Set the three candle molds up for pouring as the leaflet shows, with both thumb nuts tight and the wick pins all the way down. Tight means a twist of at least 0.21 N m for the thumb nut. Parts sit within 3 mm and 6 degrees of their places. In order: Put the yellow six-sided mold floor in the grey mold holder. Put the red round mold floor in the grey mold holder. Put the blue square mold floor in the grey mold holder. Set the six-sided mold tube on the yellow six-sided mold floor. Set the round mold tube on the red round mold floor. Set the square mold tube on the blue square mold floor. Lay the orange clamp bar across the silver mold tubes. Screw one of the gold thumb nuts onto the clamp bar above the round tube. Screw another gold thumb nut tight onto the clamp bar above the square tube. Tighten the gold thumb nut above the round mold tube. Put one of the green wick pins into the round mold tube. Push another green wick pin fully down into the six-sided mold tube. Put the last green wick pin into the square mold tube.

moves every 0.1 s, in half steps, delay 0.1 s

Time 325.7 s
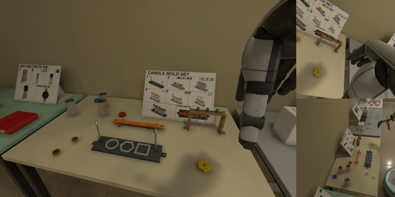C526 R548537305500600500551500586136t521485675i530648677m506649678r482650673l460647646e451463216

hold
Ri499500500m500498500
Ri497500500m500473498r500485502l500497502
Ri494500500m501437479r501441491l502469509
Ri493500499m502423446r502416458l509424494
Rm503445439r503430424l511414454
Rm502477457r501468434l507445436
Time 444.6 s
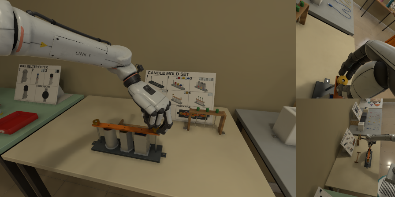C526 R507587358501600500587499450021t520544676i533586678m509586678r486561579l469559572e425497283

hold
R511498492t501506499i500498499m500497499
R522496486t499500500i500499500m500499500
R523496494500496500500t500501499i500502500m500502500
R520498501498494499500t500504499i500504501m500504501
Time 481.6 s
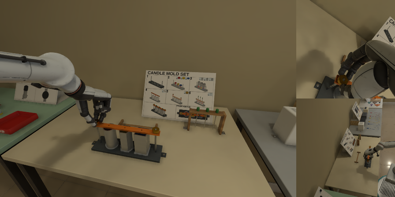C526 R441588373500600500531500595017t515547675i534586677m508585677r486561580l469559572e411500243

hold
R500498500500504500500
R497498501499514502500t518534487i497482494m500488495
R497498501497526501500
R495498502498534499500
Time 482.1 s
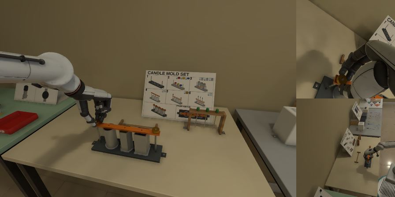C526 R442588373500600500537501593017t517547675i533587677m509583676r486561580l469559572e412500243

R495498502500534500500
R495498502500522500500t520533487m499489495
hold
Rt522531488m499491495
hold
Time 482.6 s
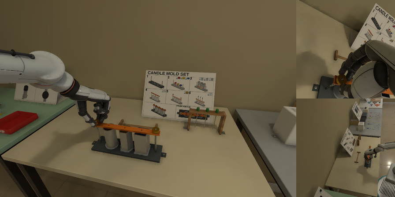C526 R442588373500600500553500585015t515548675i534588678m508582676r486561580l469559572e414500243

Rt515523492i497486495m500494497
R496496505500502500500t506508499i499495499m500498500
R496494503t500499500i500501500m500501501
R496494503t501499500m500502500
Rt501499500i500502500
Rt502499500i500502500m500502500
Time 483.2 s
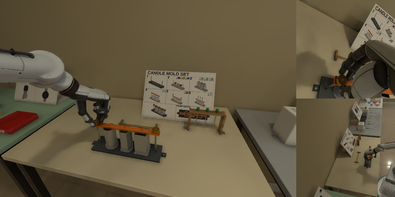C526 R441588373500600500553500585021t513545675i534589678m508585676r486561580l469559572e414500243

R497494501t503495500i500506500m501506500r500499502l500499502
R498480499t506492500i500506500m501510500r500498506
R501468498t507492501i500504500m501511501r500498505l501497507
R501464498t504496501m501505501r500498509l501499505
R500468500500500500500t502500501m500501501l502497505
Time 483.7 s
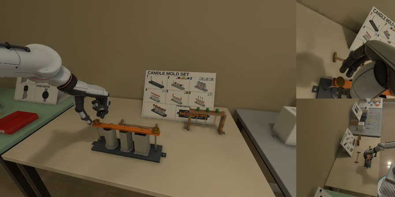C526 R441582373500600500554500584039t521536676i534596678m509597677r486558586l469556578e414500242

R500480500r500499506l501499506
hold
Rr500500503l500500503
Rl500500502
hold
Rt500494501i499508502m500494497
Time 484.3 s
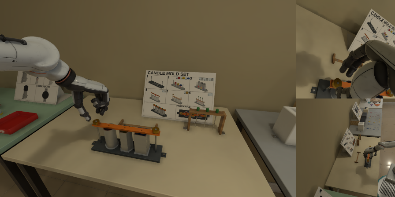C526 R441580373500600500554500584037t521537677i534596678m509596678r486557594l469555585e414500241

Rt500479503i496525504m499477480
Rt500463502i492539502m499467455
Rt501460499i493540497m500474439
Rt501468495i492527494m501491453
hold
